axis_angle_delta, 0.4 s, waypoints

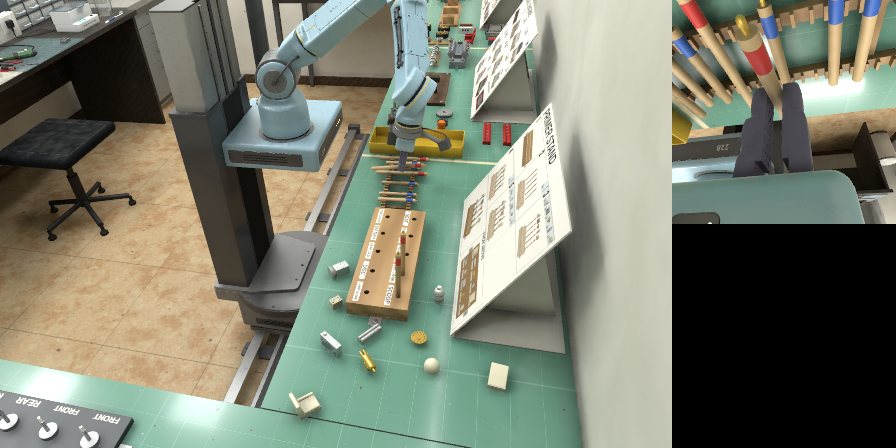R 441 -239 71, -13 -1 -99, 4 -100 0, 8. Base. Camera 588 -1319 743, -23 76 -61, 97 24 -7

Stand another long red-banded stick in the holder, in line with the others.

position: -0.8 -8.7 5.8; rotation: 0.04 -1.00 -0.04 27.2; gripper: 0.0
